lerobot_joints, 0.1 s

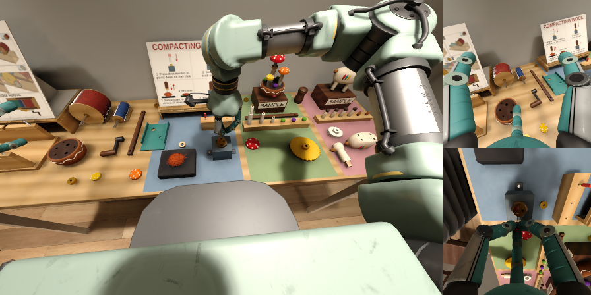R joints 106 21 -95 112 136 -103 152, 415 -41 141, 0 0 -100, 86 -51 0, 2, tips 0 -10 146, 8 4 145, -7 4 145. L joints 0 46 64 129 -124 99 -106, 384 480 271, 95 -24 -20, -16 -92 35, 142, tips 0 82 147, 71 -41 147, -71 -41 147. Torso joints 274. Base. Head -5 55. Camera 96 -4 498, 57 -5 -82, -9 -100 0
{"right_j1.pos": 106.2, "right_j2.pos": 21.2, "right_j3.pos": -94.9, "right_j4.pos": 111.7, "right_j5.pos": 136.3, "right_j6.pos": -102.9, "right_j7.pos": 152.1, "right_grip.pos": 1, "right_thumb_x.pos": 0.0, "right_thumb_y.pos": -9.8, "right_thumb_z.pos": 145.7, "right_index_x.pos": 7.6, "right_index_y.pos": 4.4, "right_index_z.pos": 145.4, "right_middle_x.pos": -7.4, "right_middle_y.pos": 4.1, "right_middle_z.pos": 145.3, "left_j1.pos": -0.1, "left_j2.pos": 45.7, "left_j3.pos": 63.9, "left_j4.pos": 129.2, "left_j5.pos": -123.8, "left_j6.pos": 98.9, "left_j7.pos": -106.0, "left_grip.pos": 100, "left_thumb_x.pos": 0.0, "left_thumb_y.pos": 82.0, "left_thumb_z.pos": 146.6, "left_index_x.pos": 71.1, "left_index_y.pos": -41.0, "left_index_z.pos": 146.5, "left_middle_x.pos": -71.1, "left_middle_y.pos": -41.0, "left_middle_z.pos": 146.5, "t1.pos": 273.5, "forward.pos": 0.0, "left.pos": 0.0, "turn_left.pos": 0.0, "pan.pos": -5.1, "tilt.pos": 54.8}

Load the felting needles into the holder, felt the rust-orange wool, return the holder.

{"right_j1.pos": 103.8, "right_j2.pos": 21.2, "right_j3.pos": -95.7, "right_j4.pos": 112.5, "right_j5.pos": 133.0, "right_j6.pos": -101.6, "right_j7.pos": 152.3, "right_grip.pos": 0, "right_thumb_x.pos": 0.0, "right_thumb_y.pos": -1.7, "right_thumb_z.pos": 141.7, "right_index_x.pos": -2.9, "right_index_y.pos": -1.6, "right_index_z.pos": 139.2, "right_middle_x.pos": 3.2, "right_middle_y.pos": -1.8, "right_middle_z.pos": 139.1, "left_j1.pos": 0.0, "left_j2.pos": 45.7, "left_j3.pos": 63.9, "left_j4.pos": 129.2, "left_j5.pos": -123.8, "left_j6.pos": 98.9, "left_j7.pos": -106.0, "left_grip.pos": 100, "left_thumb_x.pos": 0.0, "left_thumb_y.pos": 82.0, "left_thumb_z.pos": 146.6, "left_index_x.pos": 71.1, "left_index_y.pos": -41.0, "left_index_z.pos": 146.5, "left_middle_x.pos": -71.1, "left_middle_y.pos": -41.0, "left_middle_z.pos": 146.5, "t1.pos": 273.5, "forward.pos": 0.0, "left.pos": -0.2, "turn_left.pos": 0.0, "pan.pos": -5.1, "tilt.pos": 54.7}
